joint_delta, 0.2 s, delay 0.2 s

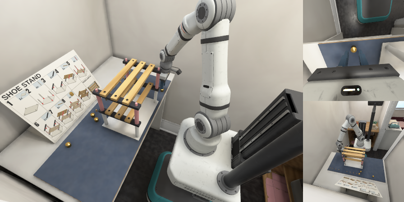R joints 46 22 124 0 34 -45, 354 -304 919, 0 0 -100, 2 100 0, 30. Torso joints 503. Base. Camera 198 428 1572, 20 -64 -74, -93 -35 6

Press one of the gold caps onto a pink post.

R500528506500466500500 B500500500
